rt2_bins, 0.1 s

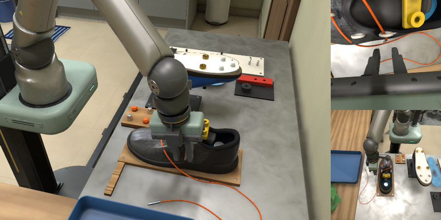R 531 -210 92, 17 5 -98, 99 -1 17, 22. Camera 603 -713 649, -17 75 -64, 97 24 1

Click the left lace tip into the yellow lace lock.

0 128 128 128 127 130 128 204
